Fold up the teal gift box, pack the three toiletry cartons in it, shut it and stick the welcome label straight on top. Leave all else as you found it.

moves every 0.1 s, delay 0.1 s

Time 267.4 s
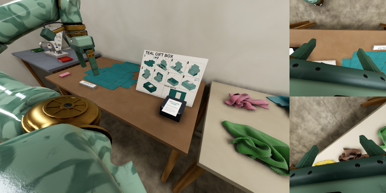C540 R638553215500600500447500585110e603526158 L443549358500600500428500569110e396519310 E558539

hold
R499496499 L499497499e500492496
R498488499e497489500 L498490499e499477491
R498479499e495479500 L498481499e499463489
R498473499501500499500e493473502 L498474499501500499500e500455489
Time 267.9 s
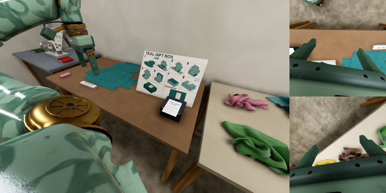C540 R639552216499600500447500585110e603526159 L444549358500600500428500569110e397518308 E558539

R499472499e493472502 L499473499e501454490
R500475499e494473503 L500474500e501457492
R501479500e495475504 L501477500500500500500e502460495
R501482501e495477504 L502481501e503460495
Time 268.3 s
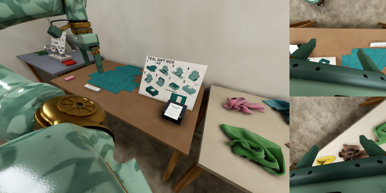C540 R643551218500600501447499585110e604524162 L448548361500600500428500569110e401509307 E558539

R501488501499500500500e496482503 L501487501e504463495
R501496500 L501494500500500500500e505474495
L501499500e504488497
R501501500 Le502498499
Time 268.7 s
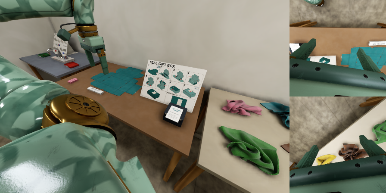C540 R646554220500600500447500585110e606524165 L451550363500600500428500569110e406501307 E558539

hold
hold
hold
L502501500500501499500
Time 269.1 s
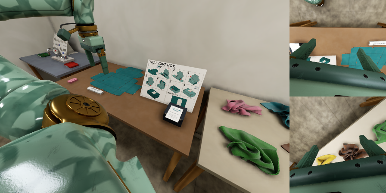C540 R646554220500600500447500585110e606524165 L451550363500600500428500569110e406500307 E558539

L507504500499504497500
L513508500498507494500e499506506
L520511500498510490500e499508509
L529514500498513487500e498511512
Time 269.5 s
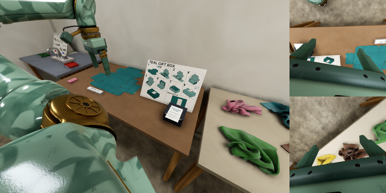C540 R646554220500600500447500585110e605524165 L455552363506600498433506574110e405501308 E558539

L537516499497516483500e497515516
L544516497497518479500e498518519
L552515494497519475500e498522521
L560511491498519472500e500524524
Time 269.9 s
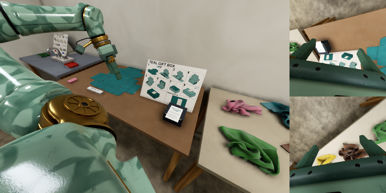C540 R646554220500600500447500585110e605524165 L472559362530595489456524587110e405507315 E558539

L567506487498519469500e502527527
L571500485498517466500e505529528
L574493482497515463500e509530530
L575485481496511462500e512531531
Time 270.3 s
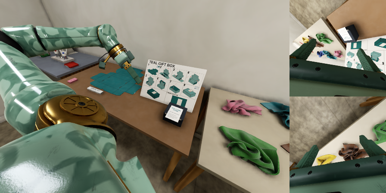C540 R646554220500600500447500585110e605524165 L500561356563573474494538592110e406517326 E558539

L574478481495507462500e516532532
L571474482494503463500e521532532
L569473484493499466500e527531532
L567475486491494471500
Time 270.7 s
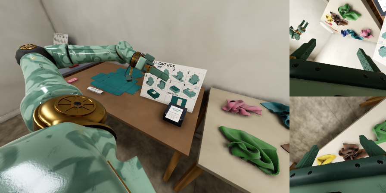C540 R646554220500600500447500585110e605524165 L530552348588530462524540588110e414531339 E558539

L563481487490491478500
L560491486490490486500
L558503482490489494500
L554516478491489503500
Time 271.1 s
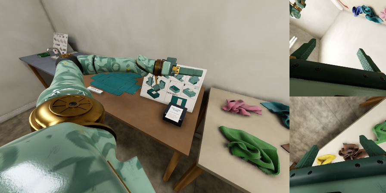C540 R646553220500600500447500585110e605524165 L556546342596501471526546585110e429541352 E558539

L548527473493491511500e549510519
L539535469496493518500e549505515
L528546468498494525500e547503511
L515550470499495528500e542501507
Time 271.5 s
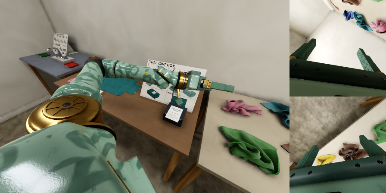C540 R646554220500600500447500585110e605524165 L575559330597517482506555583110e449547360 E558539

L503548475499496530500e537498504
L492545481498496532500e529496503
L483540485498495532500e524495502
L477534488498495531500e521495501
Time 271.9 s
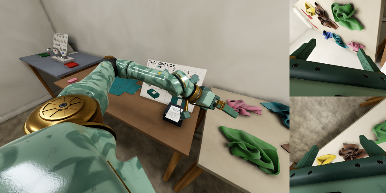C540 R646554220500600500447500585110e605524165 L575578321582556487477553582110e464546362 E558539

L472528490498496530500e519496500
L469522491498497529500e516496500
L467516492499498527500e515496499
L467511493500500524500e512496499
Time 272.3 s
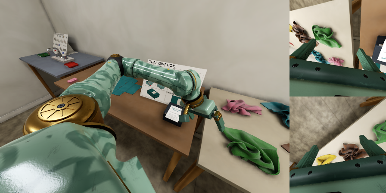C540 R646554220500600500447500585110e605524165 L563589317553584490453539579110e472545362 E558539

L468508493501501522500e512496499
L470504494501502520500e511496499
L474501495501503517500e509497499
L477499496501504515500e510497498
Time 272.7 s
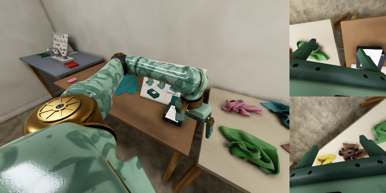C540 R646553220500600500447500585110e605524165 L550592315525596491445522580110e476543362 E558539

L480498497501504513500e508497499
L484498498501503510500e508498498
L488498498501502508500e506499499
L491498499501502505500
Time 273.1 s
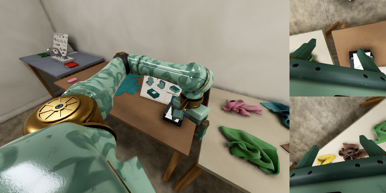C540 R646554220500600500447500585110e605524165 L542592314509599492447511584110e479542361 E558539

L495498499501501503500
L498499500
hold
hold
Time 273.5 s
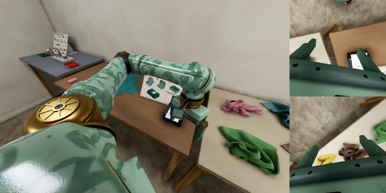C540 R646554220500600500447500585110e605524165 L541591314505600493447508584110e480542361 E558539

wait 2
R499500500501498500500
R500501502501495500500
R500503503501492500500
R500504506502489499500
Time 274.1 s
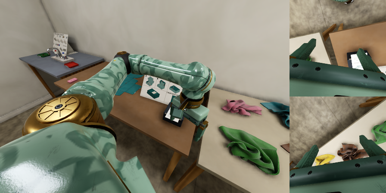C540 R646554221500600501443499582110e605524165 L541591314505600493447508584110e480542361 E558539

R499505507504485498500e500501496
R499506509505482498500e500501496
R498507512506479497500e500501496
R498509516506475497500e500505497
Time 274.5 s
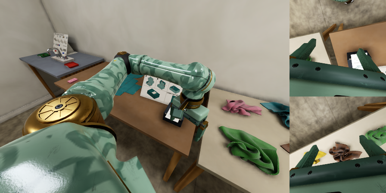C540 R646557224501600506426497567110e606525164 L541591314505600493447508584110e480542361 E558539

R497508519508473496500e500505496
R495509521510471495500e501506496
R493508525512469494500e500505495
R490507528514467494500e500505495
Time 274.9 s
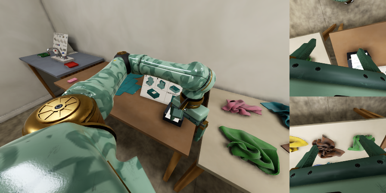C540 R645560232503598519405496532110e605526163 L541591314505600493447508584110e480542361 E558539

R487506532517466493500e500507494
R484505534519466491500e500508493
R481501536522467490500e499508491
R478496537524469489500e499509491
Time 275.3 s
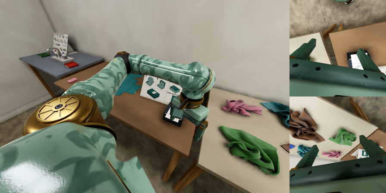C540 R639563246498590543402506483110e605529161 L541591314505600493447508584110e480542361 E558539

R476492538527471488500e499510491
R476488537529473487500e499508492
R476483535530477486500e498509490
R477478532532482485500e498510490
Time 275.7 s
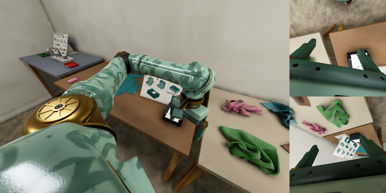C540 R629560262489570571419535453110e605532158 L541591314505600493447508584110e480542361 E558539

R481474528533487484500e498509491
R486472523532493485500e497509489
R492470519531500487500e497510489
R499469514529507491500e497508490
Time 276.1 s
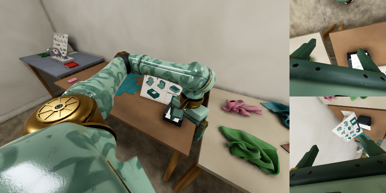C540 R622549273488535593438571466110e604536154 L541591314505600493447508584110e480542361 E558539

R507470509526513496500e498506494
R514473504522518504500e498506494
R519480500517521514500
R522489497513521522500
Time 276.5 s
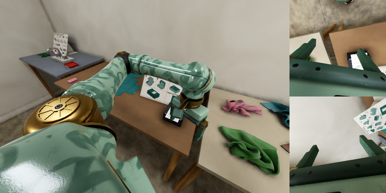C540 R626538277508502600436577504110e603538151 L541591314505600493447508584110e480542361 E558539

R523498496510521529500e501506501
R521508495507520533500e502506504
R518518494504519536500e502503504
R513525492501518537500e502502505
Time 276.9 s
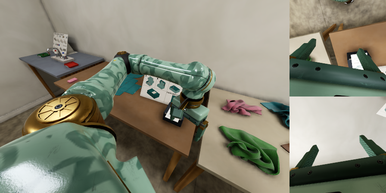C540 R635538275538500593416542534110e603540152 L541591314505600493447508584110e480542361 E558539

R507532491498517537500
R499539489495516535500
R493543487493515534500e501500503
R486545485490514532500e502502506
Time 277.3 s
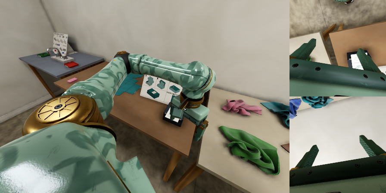C540 R638553271552527581416499555110e604540153 L541591314505600493447508584110e480542361 E558539

R479545483487512530500e502502505
R473543481486510528500e502501505
R469540479485509526500e501499504
R466536477484507524500e501500505
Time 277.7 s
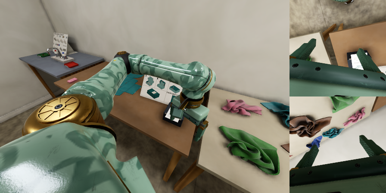C540 R628571263546561565432477570110e605541155 L541591314505600493447508584110e480541361 E558539

R464531476483505522500e502500505
R463528475483504520500e502500505
R465523475483502518500e501500505
R466517476484501516500e501499504
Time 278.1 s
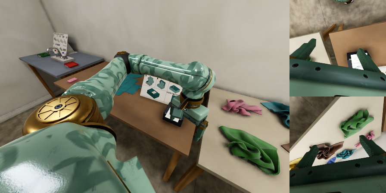C540 R614584253528585544445476580110e605541156 L541591314505600493447508584110e480542361 E558539

R467513476485500514500e501500505
R470510477486499513500e501500504
R474507479487499511500e501500505
R476505481488498509500e502500504
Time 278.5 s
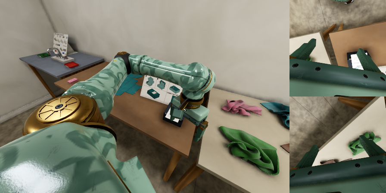C540 R601590244510596526449483584110e606542157 L541592314505600493447508584110e480542361 E558539

R480503483490498508500e501500503
R483502485492498507500e500500503
R487501488493498505500e501500501
R489500491494498504500e501500504
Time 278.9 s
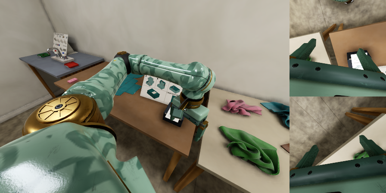C540 R593591237499599513448489585110e606542158 L541591314505600493447508584110e480542361 E558539

R493500494496499503500
R496499496
L499500499
hold
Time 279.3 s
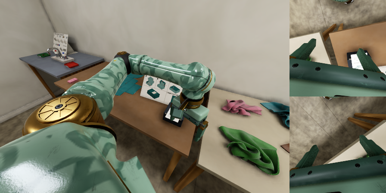C540 R590592234495600508448491585110e606542159 L541592314505600493447508584110e480542361 E558539

R499500500
hold
hold
B500502501
B501506502
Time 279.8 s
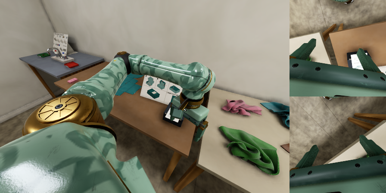C540 R590592234495600508448491585110e606542159 L541592314505600493447508584110e480542361 E558539

B501512504
R500499501499500500500 B502518506
R499499501 B503523508
B503528509
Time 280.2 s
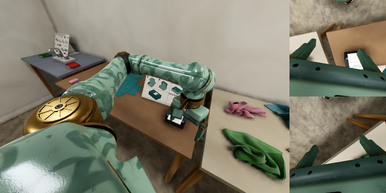C540 R590592234495600508448491585110e606542159 L541592314505600493447508584110e480542362 E558539

B503534511
B504539513
B505543515
B505547516
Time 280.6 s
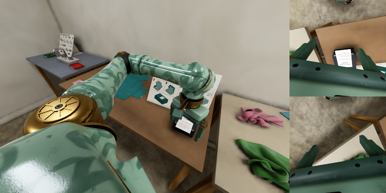C540 R590592235495600507448491585110e606542159 L541592314505600493447508584110e480542362 E558539

B505552517
B505556519
B505560520
B506563521
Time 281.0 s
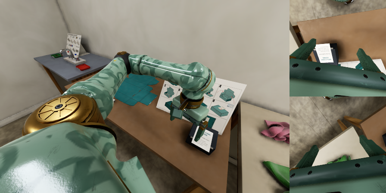C540 R590592234495600507448491585110e606542159 L541592314505600493447508584110e480542361 E558539

B506566522
B506568523
B507570524
B507571524
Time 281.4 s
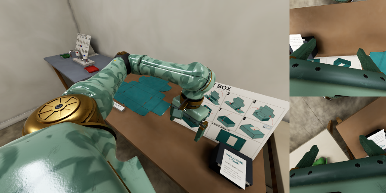C540 R590592234495600507448491585110e606542159 L541592314505600493447508584110e480542361 E558539

B507572524
B506573525
B506574525
B507573525
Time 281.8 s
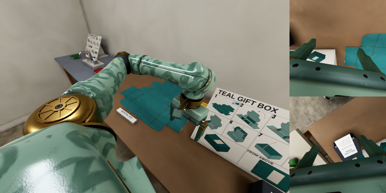C540 R590592234495600507448491585110e606542159 L541592314505600493447508584110e480542361 E558539

B507572524
B507571524
B506569523
B506567523
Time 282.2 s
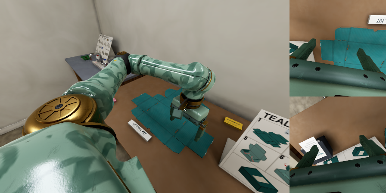C540 R590592234495600507448491585110e606542159 L541592314505600493447508584110e480542361 E558539

B506565522
B506563521
B506560520
B505556519
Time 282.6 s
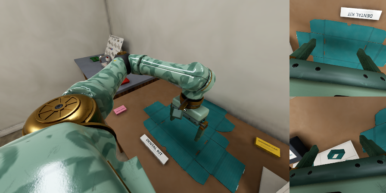C540 R590592234495600507448491585110e606542159 L541592314505600493447509584110e480542361 E558539

B505552518
B505547516
B505543514
B504538513
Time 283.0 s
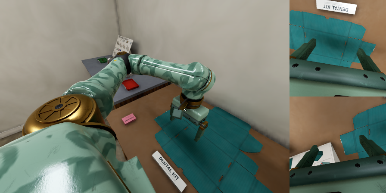C540 R590592234495600507448492585110e606542159 L541592314505600493447509584110e480542361 E558539

B503534511
B503528510
B502523508
B502517506
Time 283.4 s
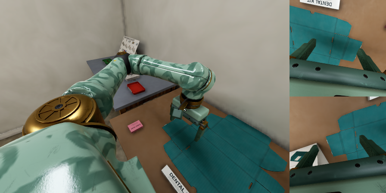C540 R590591234495600507448492585110e607542159 L541592314505600493447509584110e480542361 E558539

B501512504
hold
hold
hold
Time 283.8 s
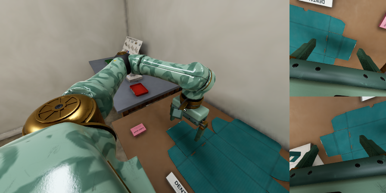C540 R590592234495600507448492585110e606542159 L541592314505600493447509584110e480542361 E558539

hold
hold
hold
hold
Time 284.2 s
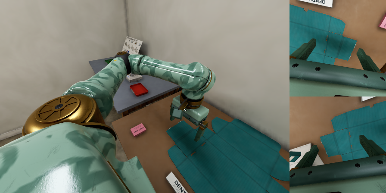C540 R590592234495600507448491585110e606542159 L541592314505600493447508584110e480542361 E558539

E498500
E484503
E458506
E426512
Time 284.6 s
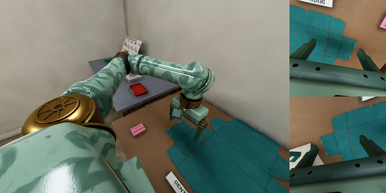C540 R590592236495600507447491584110e607542160 L540592314505600493446508584110e479542361 E557539

E394516
E368521
E349523
E339525
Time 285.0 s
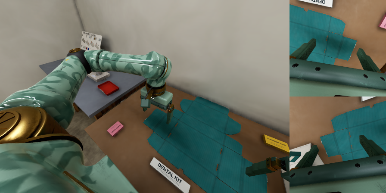C543 R583591269493600505419491559110e627541205 L508591323507600495419508558110e433541344 E535543

E339525
E349523
E369520
E397516
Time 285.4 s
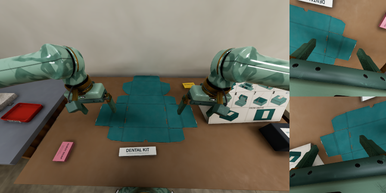C549 R544589313491600499400491496110e618539291 L451589309508600501400508495110e380539279 E497549

E431511
hold
hold
hold
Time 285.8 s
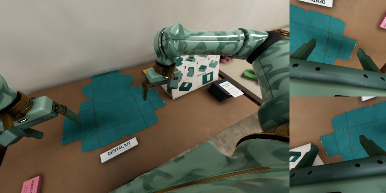C552 R514588324492600496408491461110e591538329 L428588287508600504409508460110e372539234 E476552

hold
hold
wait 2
R500519500500500500460 L500519500500500500460
R500538500500500500460 L500538500500500500460
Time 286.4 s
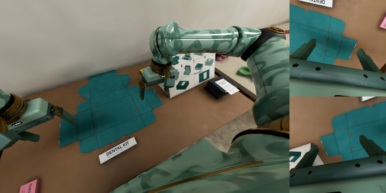C552 R512588324492600496409491459110e589538331 L427588286508600504409508458110e372538232 E475552

R500548500500500500460 L499548500500500500460
R500547501500499500480 L499547500500500500481
R500548500 L500548499
R500544500 L500545499
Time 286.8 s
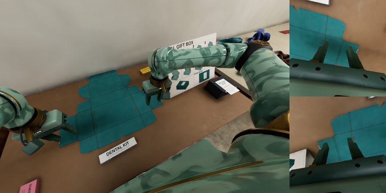C552 R512606325493600496409491459050e589549330 L427606286508600503409508458050e373549231 E475552

R501529500501500501500 L500529499
R501511499
hold
hold
